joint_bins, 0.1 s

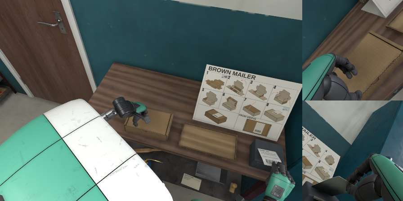R joints 6 79 -60 94 -81 -75 160, 439 -479 914, 91 -17 -38, 38 -7 92, 0, tips 14 38 124, 23 48 125, 7 50 125, -10 43 55, -22 42 51. L joints 26 30 -38 110 22 -81 33, 472 113 888, -9 3 -100, -98 18 10, 33, tips 15 -23 124, 24 -71 125, 6 -71 125, -10 -40 66, -21 -39 60. Torso joints 324. Base. Camera -12 -122 1737, 57 21 -79, 33 -94 -1

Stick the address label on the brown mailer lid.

128 126 129 139 131 127 115 0 128 128 128 128 128 128 128 128 128 128 128 128 128 128 128 133 130 128 123 140 131 111 89 128 128 128 128 128 128 128 128 128 128 128 128 128 128 128 128 128 128 128
